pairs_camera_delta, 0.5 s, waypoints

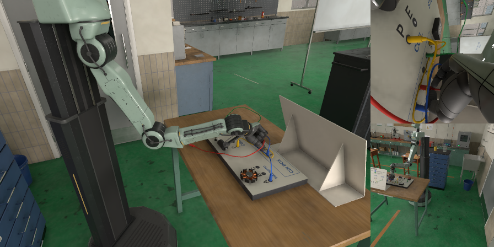R 380 106 1101, 73 65 19, 20 -48 85, 0, tips 22 43 128, 25 71 130, 8 52 84, -13 49 75. Base. Camera 700, -5 -88 -48

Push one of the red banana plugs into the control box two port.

position x=+0 y=-1 z=+0 rotation rx=+0.0 ry=-0.1 rz=-0.1 grip=+11 thumb thumb_x=+0 thumb_y=-8 thumb_z=+1 index index_x=-1 index_y=+4 index_z=+1 middle middle_x=+0 middle_y=+0 middle_z=+7 ring ring_x=+0 ring_y=-1 ring_z=+5 | base forward=+0 left=+0 turn_left=+0.0
